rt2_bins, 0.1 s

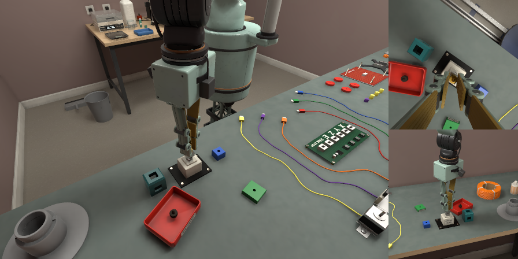R 519 437 109, 0 0 -100, -90 -44 0, 18. Camera 718 767 487, -42 -64 -64, -83 56 -1

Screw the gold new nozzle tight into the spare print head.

0 128 128 128 128 128 97 242
